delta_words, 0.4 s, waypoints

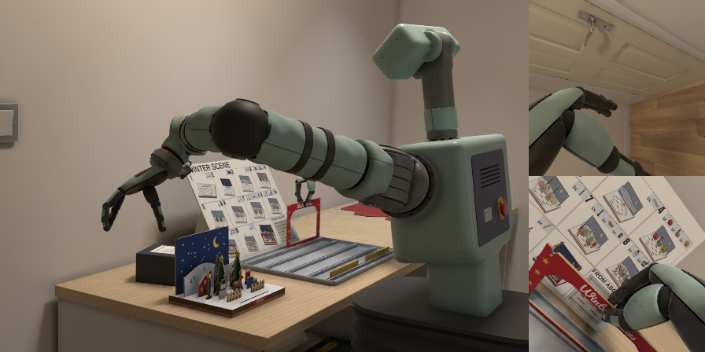R 135 369 2246, -4 100 3, -85 -5 53, 0, tips 13 34 104, 18 45 105, 3 45 105. L -227 276 1347, 4 93 -37, 98 3 20, 81, tips 13 10 103, 18 -89 104, 3 -90 105. Base. Camera 508, 0 13 99, 100 -4 0

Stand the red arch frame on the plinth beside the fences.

R up 2t502512495i499493497m501494498 L right 0 tipaway 0t500500500i500500500m500500500 B500500500
